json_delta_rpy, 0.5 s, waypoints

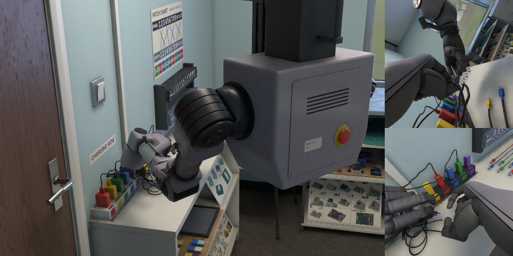R 689 -82 92, 1 73 -68, 96 -20 -21, 10, tips 15 29 108, 22 64 109, 5 44 74, -11 40 66, -27 38 59. L 699 -37 111, 61 -44 -66, -6 80 -60, 4, tips 29 -40 124, 21 -52 120, 5 -66 125, -11 -32 67, -26 -32 61. Base. Camera -713 730 785, 79 -50 -34, -54 -84 -3

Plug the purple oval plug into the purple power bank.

{"right": {"position": {"x": 2.9, "y": 12.7, "z": 10.4}, "rotation": {"roll": -8.0, "pitch": 13.3, "yaw": 8.1}, "thumb": {"thumb_x": 0.0, "thumb_y": 0.1, "thumb_z": 0.0}, "index": {"index_x": -0.6, "index_y": 0.1, "index_z": -0.1}, "middle": {"middle_x": 0.0, "middle_y": 0.0, "middle_z": 0.1}, "ring": {"ring_x": -0.1, "ring_y": 0.1, "ring_z": -0.6}, "little": {"little_x": -0.1, "little_y": 0.0, "little_z": 0.1}}, "left": {"position": {"x": -0.5, "y": 0.1, "z": -0.3}, "rotation": {"roll": 0.0, "pitch": 0.1, "yaw": 0.0}, "grip": 0.00, "thumb": {"thumb_x": -3.8, "thumb_y": -28.6, "thumb_z": -14.0}, "index": {"index_x": -1.0, "index_y": 16.6, "index_z": -9.4}, "ring": {"ring_x": -0.5, "ring_y": -0.2, "ring_z": 0.3}, "little": {"little_x": 0.1, "little_y": -0.6, "little_z": -0.4}}, "base": {"forward": 0.1, "left": 0.0, "turn_left": 0.0}}
